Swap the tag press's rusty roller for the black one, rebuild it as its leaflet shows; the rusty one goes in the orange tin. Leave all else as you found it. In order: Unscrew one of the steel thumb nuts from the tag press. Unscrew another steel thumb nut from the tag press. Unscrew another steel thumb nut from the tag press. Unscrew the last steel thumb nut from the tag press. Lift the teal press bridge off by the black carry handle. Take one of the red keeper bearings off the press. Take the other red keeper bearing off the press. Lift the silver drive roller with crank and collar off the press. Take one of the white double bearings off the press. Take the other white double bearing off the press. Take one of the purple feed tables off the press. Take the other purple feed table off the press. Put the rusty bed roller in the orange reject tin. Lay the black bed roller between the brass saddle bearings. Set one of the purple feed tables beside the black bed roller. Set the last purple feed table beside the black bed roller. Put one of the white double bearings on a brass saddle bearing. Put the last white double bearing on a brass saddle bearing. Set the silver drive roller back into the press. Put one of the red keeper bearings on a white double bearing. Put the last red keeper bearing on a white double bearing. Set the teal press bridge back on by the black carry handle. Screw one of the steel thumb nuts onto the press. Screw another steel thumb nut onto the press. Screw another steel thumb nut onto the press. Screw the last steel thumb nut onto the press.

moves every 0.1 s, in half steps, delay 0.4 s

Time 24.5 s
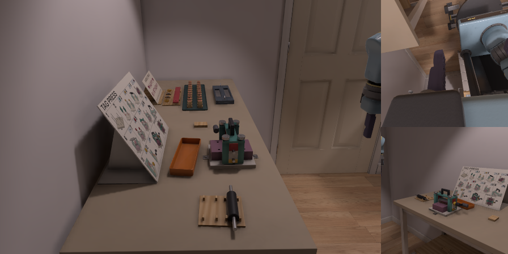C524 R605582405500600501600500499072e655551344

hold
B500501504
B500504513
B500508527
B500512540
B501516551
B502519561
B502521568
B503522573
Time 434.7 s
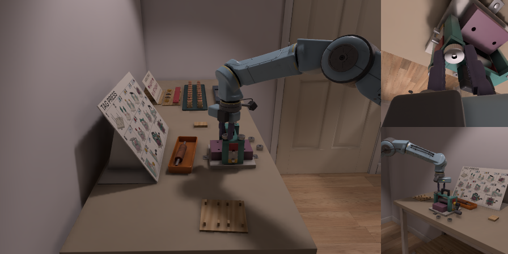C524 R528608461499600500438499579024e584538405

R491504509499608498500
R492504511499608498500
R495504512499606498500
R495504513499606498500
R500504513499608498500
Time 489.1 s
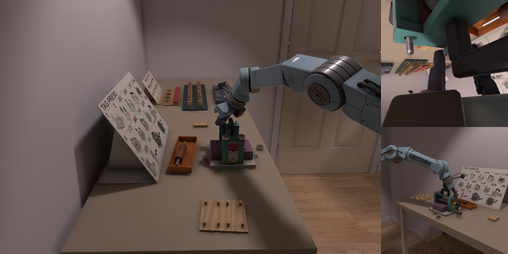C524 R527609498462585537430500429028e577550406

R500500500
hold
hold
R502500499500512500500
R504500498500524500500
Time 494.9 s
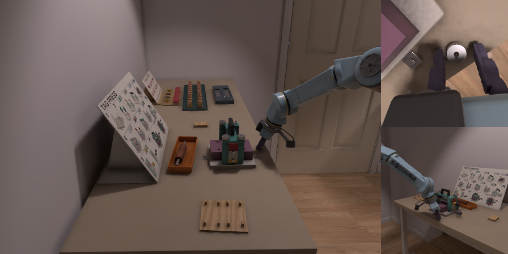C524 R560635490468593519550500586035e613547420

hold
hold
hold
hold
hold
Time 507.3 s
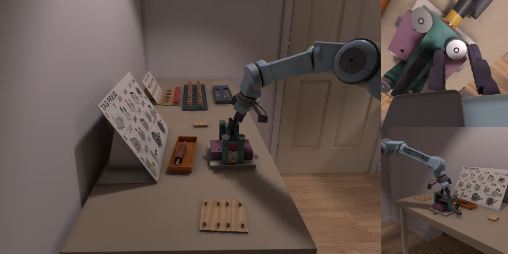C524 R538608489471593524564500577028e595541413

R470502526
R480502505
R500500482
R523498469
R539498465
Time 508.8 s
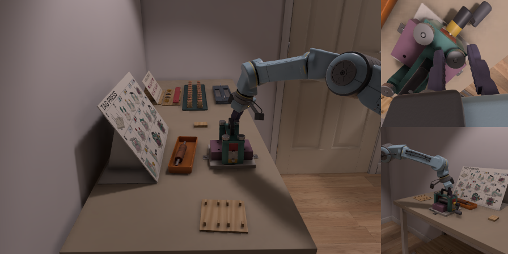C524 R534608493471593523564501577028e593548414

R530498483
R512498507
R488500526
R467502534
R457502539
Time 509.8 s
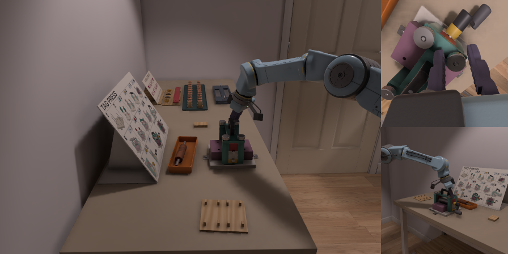C524 R534609494471593524564500577028e592549414

R526496490
R506500508
R484502517
R476502514500490500500
R485502514503472501500
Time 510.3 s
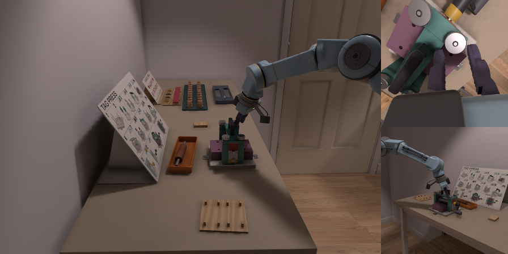C524 R538609489471592525564500577028e597539412

R502502504500468500472
hold
hold
hold
hold
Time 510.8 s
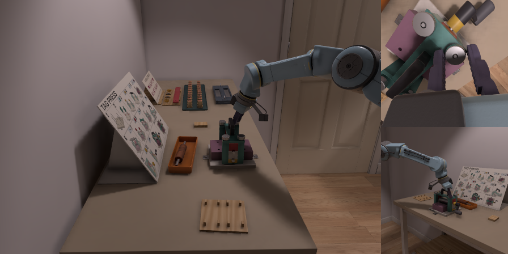C524 R536609491468593520553500584028e596545414

hold
hold
hold
R501498502500512500500
R499498503500526500500
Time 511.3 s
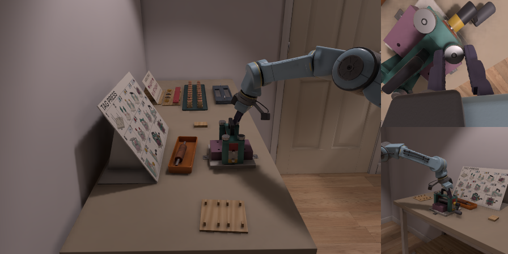C524 R536609491468593519550500586024e597546415

R499498503500532500500
R499498503500530500500
R499500503500524500500
R500500500500492500500
hold
hold
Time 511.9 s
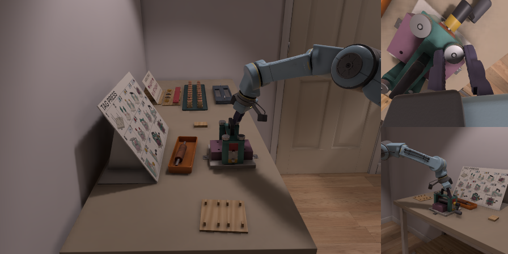C524 R536609492471593524564500577024e595544414

hold
hold
R502500499500498500510
R502500499500498500507
hold
hold
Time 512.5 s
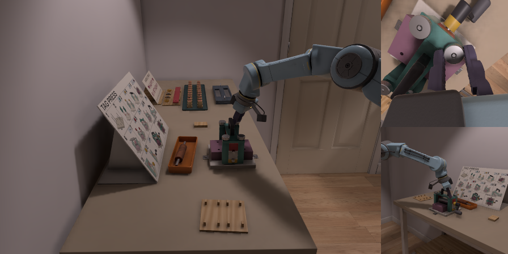C524 R536609492471593524564500577024e595544413

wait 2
R499498498
R498494496
R496480497
R497466499
R500452500
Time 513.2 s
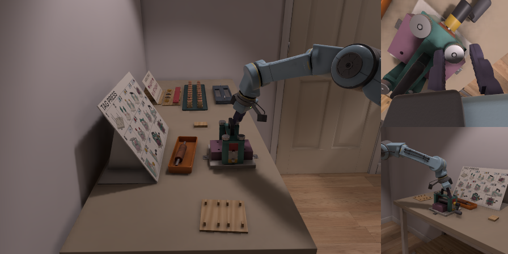C524 R536609492471593524563500577031e595544413

R498444496500500500540
R489442478496500495540
R478442455493500490540
R466454425489500486500
R454468402484500481500
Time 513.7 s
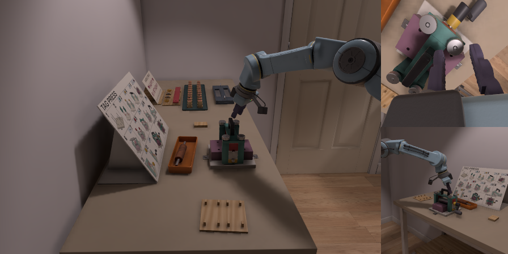C524 R536600491471593524563500577031e595541412

R450482393483500479500
R452490392483498479500
R454496391483498479500
R454502396483500479500
R462508418485500483500
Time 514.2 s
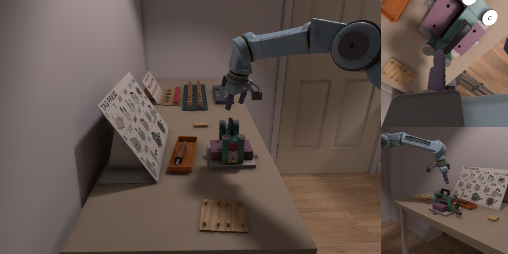C524 R529589476480597516564500577072e588530404

R475512445490500489500
R490510474495500494500
hold
hold
hold
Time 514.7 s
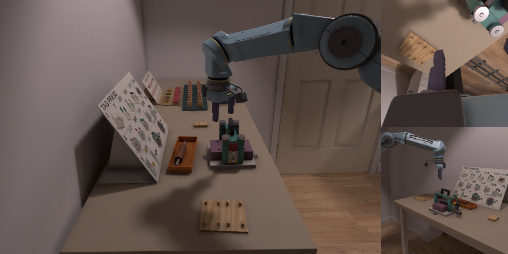C524 R516588448499600501564500577072e576526392

hold
hold
hold
hold
hold
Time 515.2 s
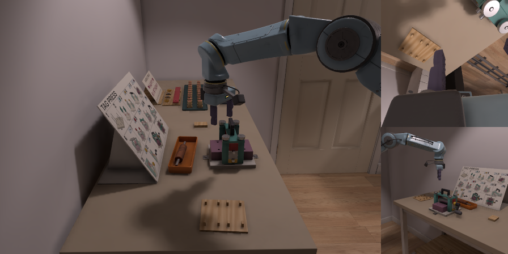C524 R516589446500600500564500577072e574527391

hold
hold
hold
hold
hold
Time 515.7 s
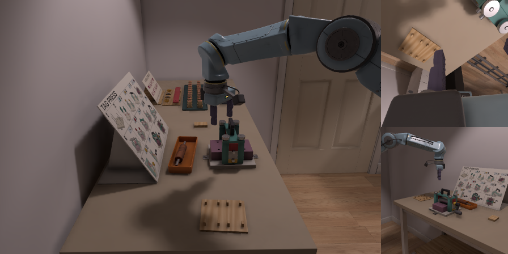C524 R516589446500600500564500577072e574527391

done
